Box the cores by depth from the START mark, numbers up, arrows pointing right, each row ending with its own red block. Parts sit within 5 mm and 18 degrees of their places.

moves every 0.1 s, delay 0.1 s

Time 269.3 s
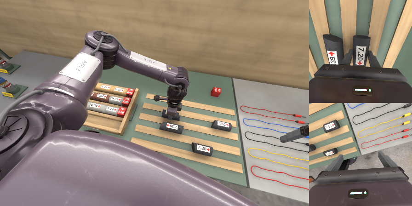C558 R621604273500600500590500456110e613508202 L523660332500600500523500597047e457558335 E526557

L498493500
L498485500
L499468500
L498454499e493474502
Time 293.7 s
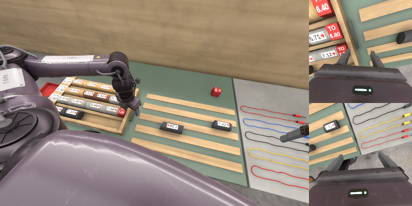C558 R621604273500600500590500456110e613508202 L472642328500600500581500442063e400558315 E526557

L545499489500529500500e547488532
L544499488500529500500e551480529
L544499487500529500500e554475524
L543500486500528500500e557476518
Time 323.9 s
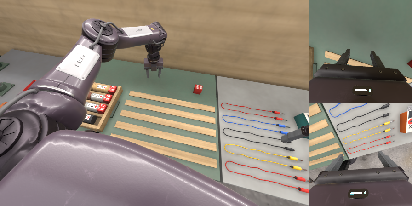C558 R621603273500600500590500456110e612508202 L497645395500600500600500507063e458551335 E526557

hold
hold
L499500498 B500499498
B501497488
B503494472
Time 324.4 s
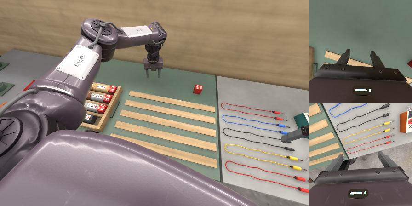C558 R621603273500600500590500456110e613508201 L497645395500600500600500507063e458551335 E526557

B505491456
B507488444
B507486437
B507486435
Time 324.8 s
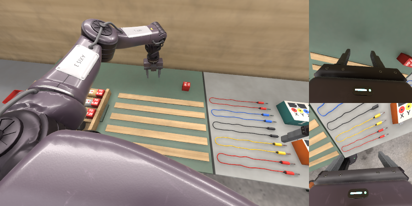C558 R621603273500600500590500456110e613508201 L498645395500600500600500507063e459551335 E526557

B507487438
B506488446
B504491458
B503495474
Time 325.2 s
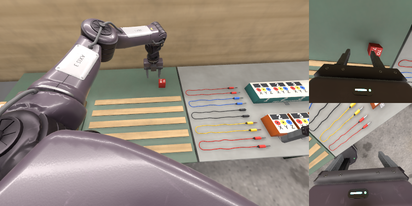C558 R621603273500600500590500456110e612508201 L497645395500600500600500507063e457551335 E526557

B501498490
hold
hold
hold
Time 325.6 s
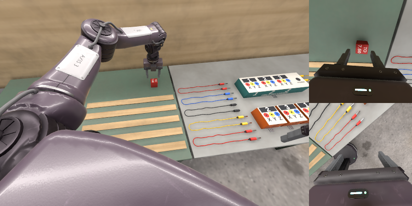C558 R620603273500600500590500456110e612508202 L497645395500600500600500507063e457551335 E526557

hold
hold
L501502498
L503506497
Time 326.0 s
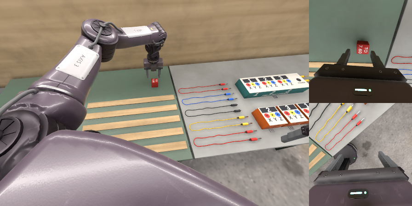C558 R621603273500600500590500456110e612508202 L497645395500600500600500507063e458551335 E526557

L504509496500501500500
L504510497
L502516497
L500521498
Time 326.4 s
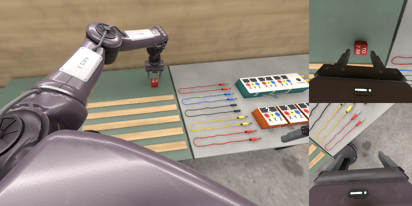C558 R621603273500600500590500456110e612508202 L499649394500600500600500506063e460553335 E526557

L498519499
L498515499
L498509498
L499504498
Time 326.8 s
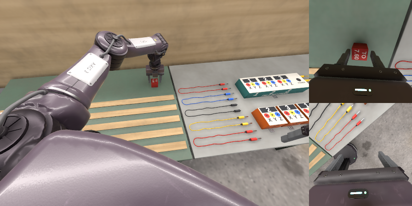C558 R621603273500600500590500456110e612508202 L499657394500600500600500506063e463559334 E526557

hold
hold
hold
L498500498500500500467
hold
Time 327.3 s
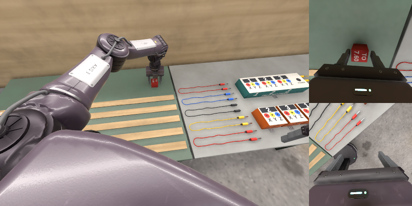C558 R621603273500600500590500456110e612508202 L500659394500600500600500506063e464560334 E526557

hold
hold
hold
hold
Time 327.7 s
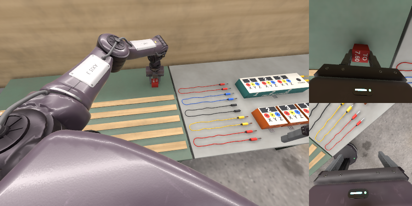C558 R621603273500600500590500456110e612508202 L500659394500600500600500506047e464560334 E526557

L499495498
L499488498
L498476498
L497460497
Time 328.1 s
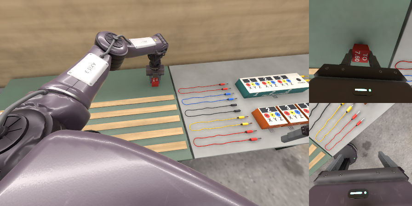C558 R621603273500600500590500456110e612508201 L500655394500600500600500506046e463558334 E526557

L493456494500498500500
L487465489500495500500
L478480482500492500500
L468491476500489500500
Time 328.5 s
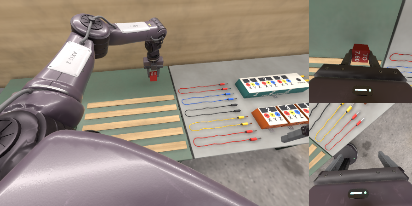C558 R621603273500600500590500456110e612508202 L496639391500600501599500511046e453548336 E526557

L461498470499486500500
L457500467499484499500e447497489
L456499466500484499500
L456499465500484500500
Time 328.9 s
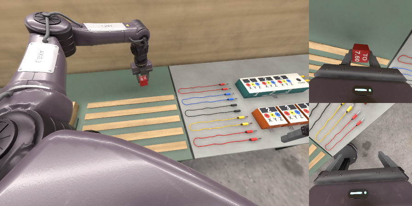C558 R621603273500600500590500456110e613508201 L479638378500600501594500533046e429546332 E526557

L456499465499483500500
L457499465499483500500
L457500465499484500500
L456500466500484500500
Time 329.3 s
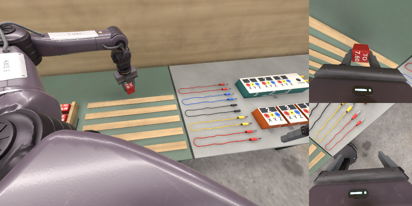C558 R621603273500600500590500456110e613508202 L460638363500600500583500556046e407547321 E526557

L456499466500484501500
L456499466500484501500
L457500466499483500500
L457500465499483500500
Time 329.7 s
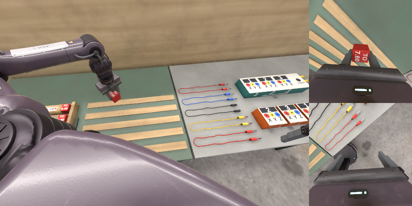C558 R621603273500600500590500456110e613508202 L441638349500600501567500575046e389551304 E526557

L457500465500484500500
L457499466500484500500
L457499466500483500500e485497447
Re500500501 L457500465500483500500e490486448
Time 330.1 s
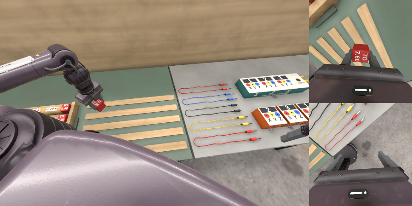C557 R621603273500600500590500456110e613508203 L422639334500600500545499589046e379554280 E526557

L457499466500484500500e496476451
L457499466500484500500e501470455
L457499466500484500500e505472458
L457499467500484501500e507482460
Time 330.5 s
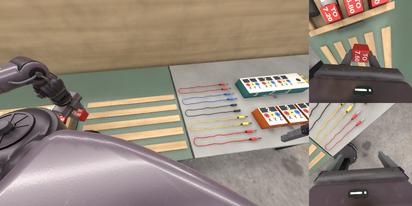C557 R621603274500600500590500456110e613507203 L403638319500600500521500598046e376545258 E526557

L462500471500486501500e507490465
L470501476500489500500e507494474
L479501483500492500500e505497483
L489501491500495500500
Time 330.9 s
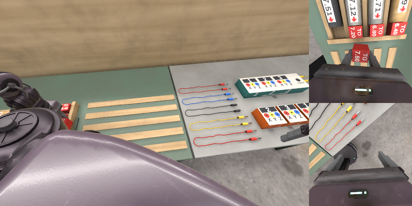C557 R621603274500600500590500456110e613508203 L387639307500600500502500600046e380539242 E526557

L495501496
hold
hold
hold
hold
